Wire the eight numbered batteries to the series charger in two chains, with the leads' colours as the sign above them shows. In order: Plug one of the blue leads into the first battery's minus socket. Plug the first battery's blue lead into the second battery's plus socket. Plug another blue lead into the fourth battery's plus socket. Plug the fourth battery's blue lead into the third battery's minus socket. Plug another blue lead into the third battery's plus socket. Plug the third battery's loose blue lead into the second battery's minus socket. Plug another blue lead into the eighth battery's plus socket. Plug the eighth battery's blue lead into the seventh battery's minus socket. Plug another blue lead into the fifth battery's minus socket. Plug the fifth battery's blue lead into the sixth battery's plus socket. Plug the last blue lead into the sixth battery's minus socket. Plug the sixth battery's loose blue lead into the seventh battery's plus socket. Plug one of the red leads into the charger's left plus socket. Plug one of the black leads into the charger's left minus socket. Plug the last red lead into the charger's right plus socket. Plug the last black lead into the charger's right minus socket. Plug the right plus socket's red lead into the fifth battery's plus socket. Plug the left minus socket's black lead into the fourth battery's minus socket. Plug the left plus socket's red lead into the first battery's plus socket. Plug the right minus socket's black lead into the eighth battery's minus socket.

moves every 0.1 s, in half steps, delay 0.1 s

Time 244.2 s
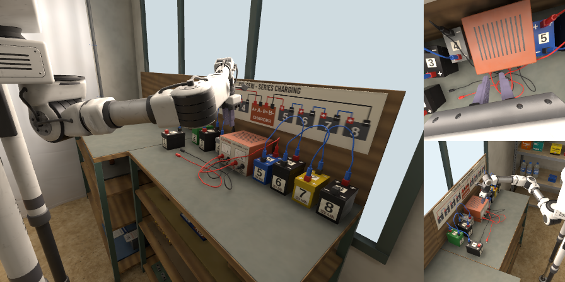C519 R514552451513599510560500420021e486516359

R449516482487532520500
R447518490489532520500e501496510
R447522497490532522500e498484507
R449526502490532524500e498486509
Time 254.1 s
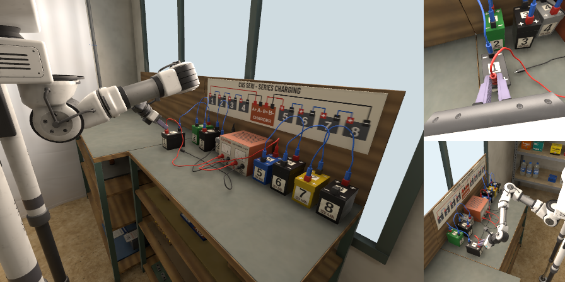C519 R436571500556569545563500422013e471504420

R500496500
hold
hold
R500496500500500500512
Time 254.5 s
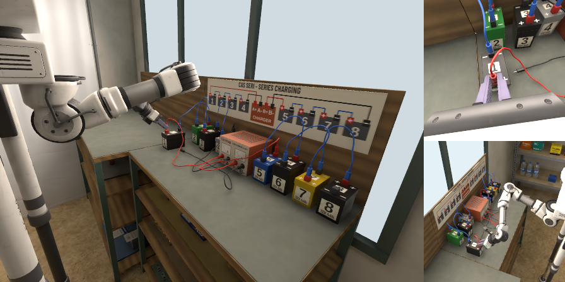C519 R436571500555570545563500422013e472504419

hold
hold
R500496500502500499500
hold
hold
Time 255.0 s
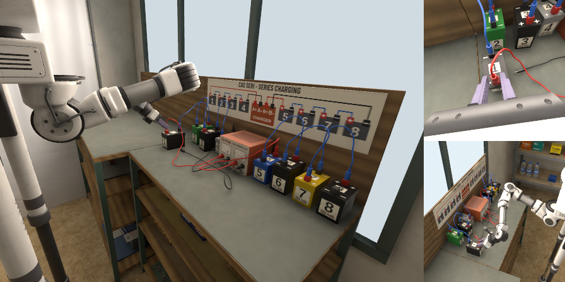C519 R436570500555570545563500422025e472504419

R497498497
R491492492
R483482486499502502496
R477470480495506506500e494482500
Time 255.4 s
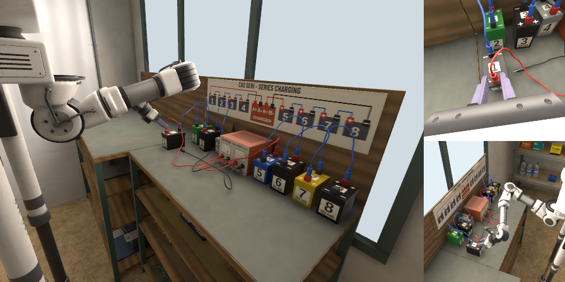C519 R435569499555570545563500422025e472504419

R478466475493512510500e493480498
R485468469488518516500
R494474466485524521500
R502478464484526523500
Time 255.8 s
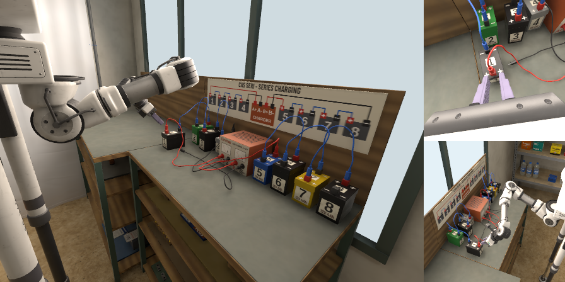C519 R431562493552578535555500417021e471501418

R508482464486526525500
R515486464486526525500
R521490465489526526500
R525494466489526526500e524512462
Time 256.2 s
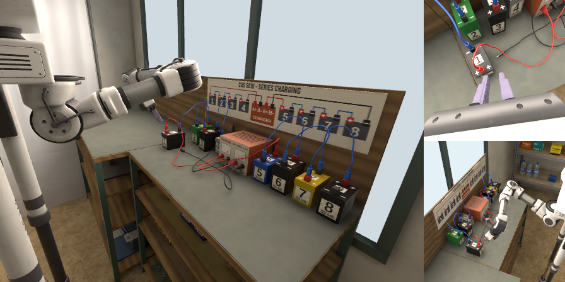C519 R433559486542589518539500408021e474502414

R528498467491526526500
R529502471493526527500
R530506473493526527500
R533508476494526529500
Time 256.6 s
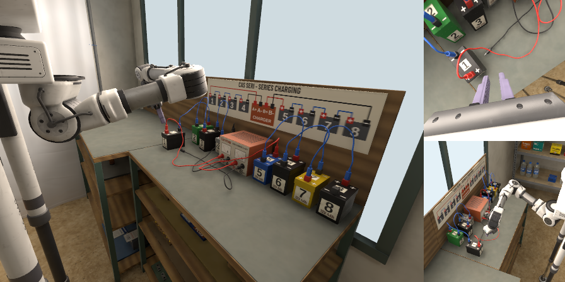C519 R439559479526596506521501402021e479506406

R534512480496526528500
R534516482498526528500
R535518486500526527500
R536520487500526527500
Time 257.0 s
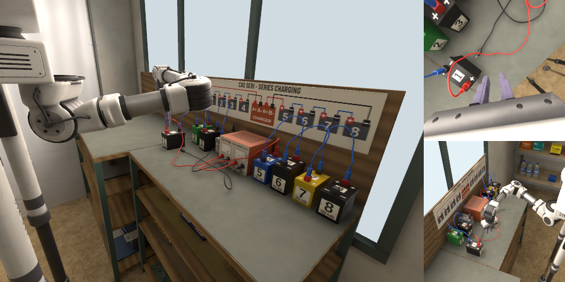C519 R446561475507600500502500400021e484514397

R535522492502526527500e514536456
R534524494502524529500
R533526499504524528500
R532528501506526527500
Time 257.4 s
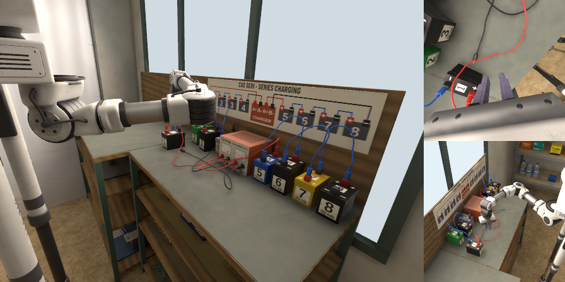C519 R453566474487599502484500401021e487522388

R530530504508526527500
R529530506508526527500
R528532509510526526500
R526532511510526526500
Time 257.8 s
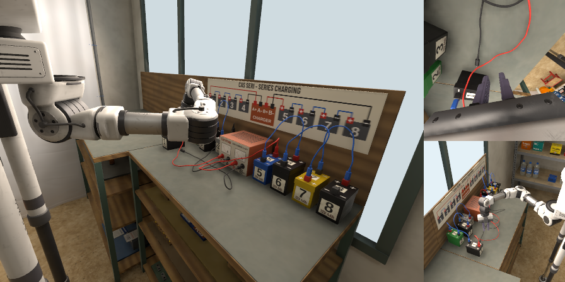C519 R459572475469594511466500406021e488533380

R522534512512526526500
R521534515513526523500
R520534517515526523500e490554467
R518534518515526523500
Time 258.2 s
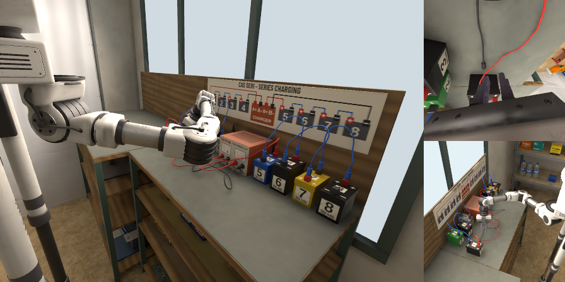C519 R464579477456586526449500414021e487545374

R514534519515526523500
R506534521517524522500
R503528518516520518500
R500520513512514511500
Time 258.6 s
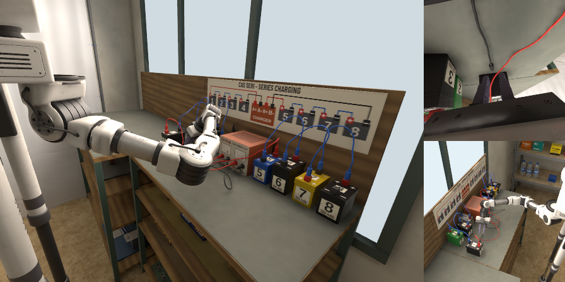C519 R466586481449574543434499425021e484558368

R498510507506510507500
hold
hold
hold
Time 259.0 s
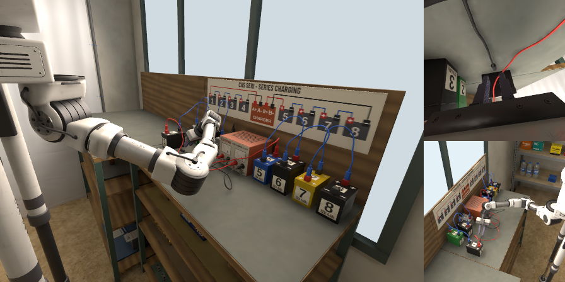C519 R466588483449570549430499428021e482564366

R492514509
R481530520
R471544529e495516520
R468546532500502500500e496514522
R474538526
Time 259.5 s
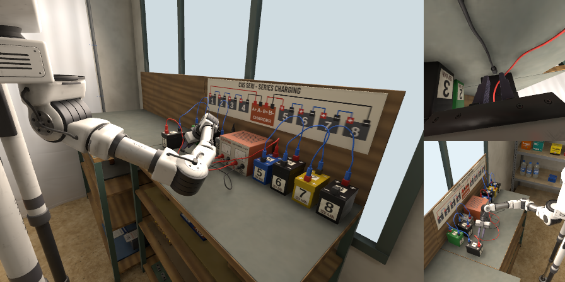C519 R463594486449571549430499428021e481566368

R482524516
R492510507
hold
R500500500
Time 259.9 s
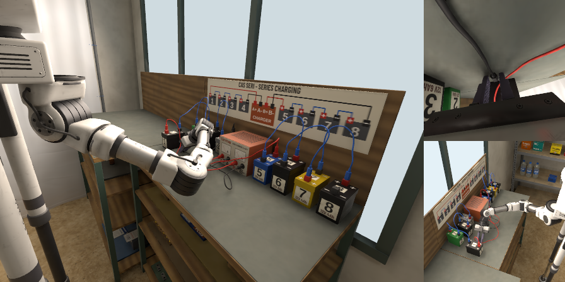C519 R459599490449571549430499429021e480568371

R500500500500500500479
hold
R500500500
hold
hold
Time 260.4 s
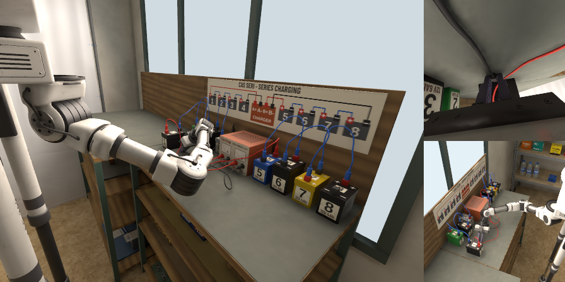C519 R459599490449571549430499429014e480568371

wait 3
R508490491497496497500
R518474482494492493500
R534452467490486488500
R547436453487480483500
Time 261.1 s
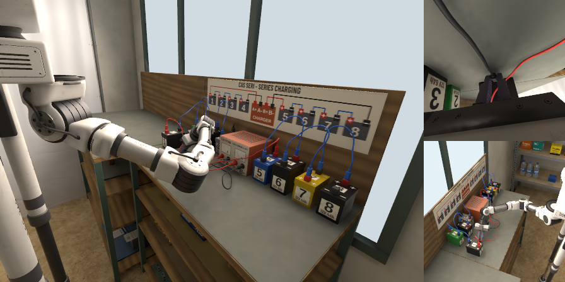C519 R461596487450573546432499426013e481565371

R556428442484476480500
R559426437484476480500e523412493
R563428436485476477500
R566432433485474477500
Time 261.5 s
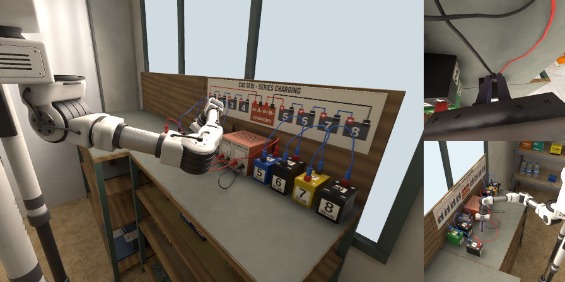C519 R473581476455584530445500417013e486551370

R565438431487474477500
R567442430487476477500
R569444428489476476500e503434474
R570446427489476476500e498430471
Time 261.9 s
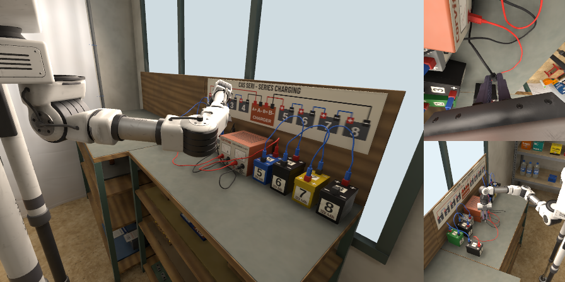C519 R487568461466593515461500408013e488536367

R572450425491476476500e493420462
R574454424492476473500e490422457
R576458424494476473500e482414451
R575462422495474474500e480432452
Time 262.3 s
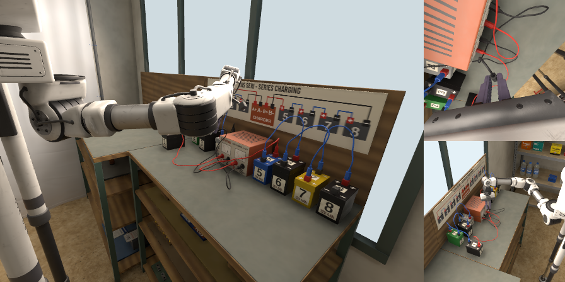C519 R502557446481598505477500403013e487521359

R577464421495476474500e480456452
R577466421497476474500e481474449
R579472421498476471500e480484447
R581472422500476471500e477486444
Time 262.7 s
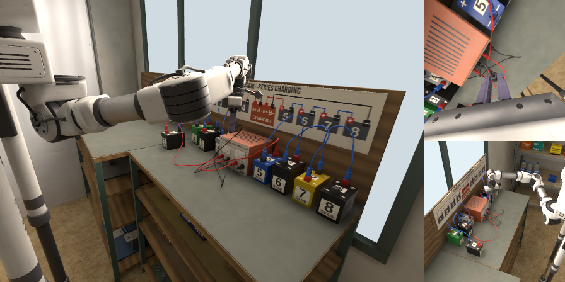C519 R518550429499600500495500400013e483511349

R581478420500476473500e477492444
R581482420501476475500e477502444
R583486420503476474500e474508441
R583490422505474474500e475514443
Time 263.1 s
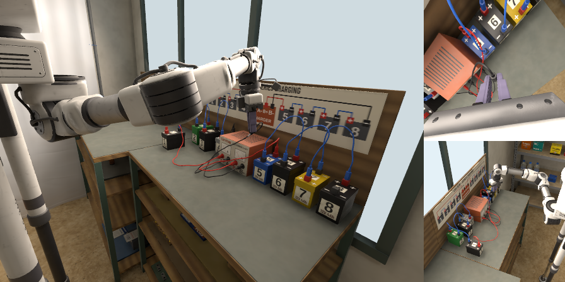C519 R535546413518598503513500401013e478509338

R583494422505474474500
R585498421507476473500
R585504421509476472500
R586508423509476474500
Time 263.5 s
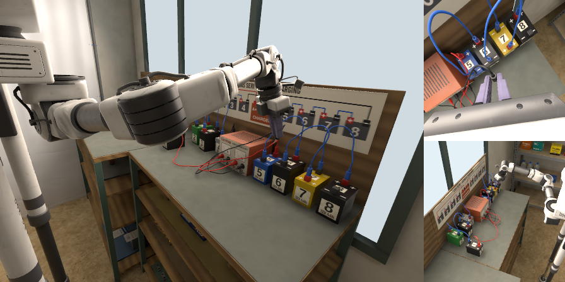C519 R552545396535593512530501405013e473514326

R587516427509476474500
R588522429509476474500
R589532432512476476500e492556479
R586540439514476475500e495554491
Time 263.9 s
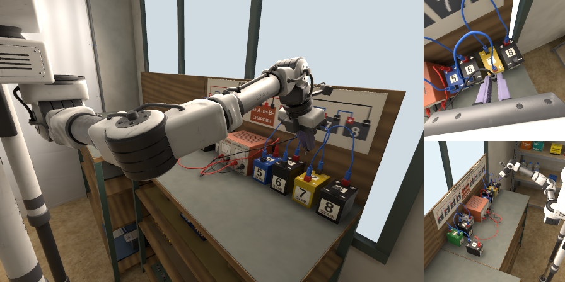C519 R570549381547585525547500412013e470525319

R580552454514476477500
R572560469513478480500
R554554484510484485500
R533540492507490488500
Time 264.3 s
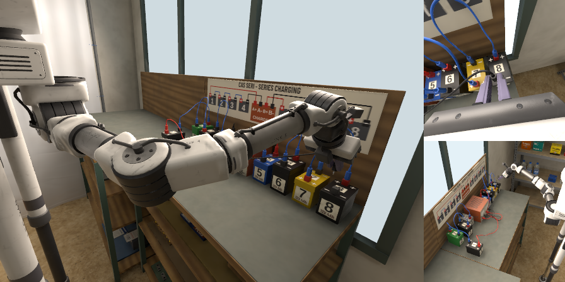C519 R586561372553574541561501421013e471537320

R515518500
hold
hold
hold
hold
